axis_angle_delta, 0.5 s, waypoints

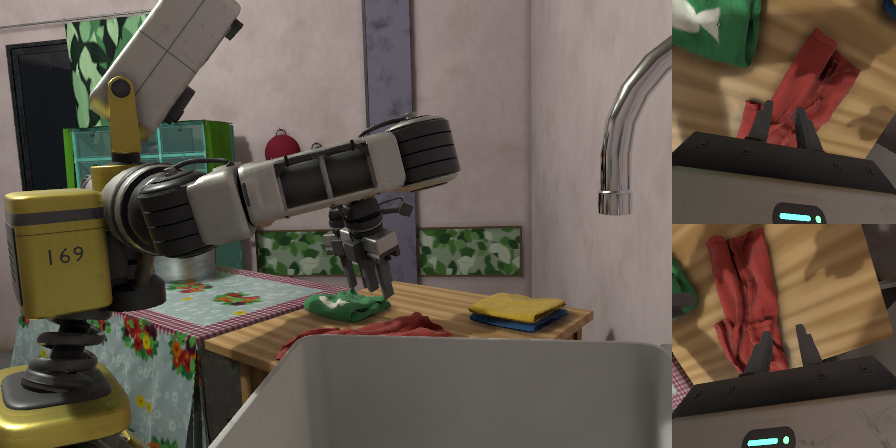R 458 -86 153, 30 10 -95, 0 -99 -10, 33. L 537 87 122, 20 -5 -98, 28 -95 11, 31. Base. Camera -169 -877 400, 56 82 -12, 82 -56 -5

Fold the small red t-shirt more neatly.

left position: -4.3 3.4 0.0; rotation: 0.38 -0.06 -0.92 16.9; gripper: 3.4
base: 0.0 0.0 0.0
